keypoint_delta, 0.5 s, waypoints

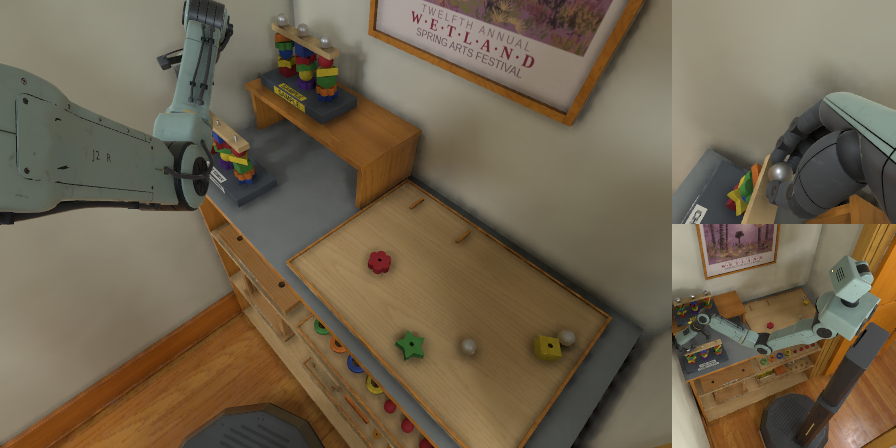R -338 501 815, -2 100 1, -62 -2 78, 18, tips 19 38 148, 31 75 149, 7 75 149, -13 49 73. Base. Camera 678, 0 76 64, 100 0 0

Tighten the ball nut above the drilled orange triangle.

R496500499482500508530501495t502515496i499493498m500492497r500502495 B500500500
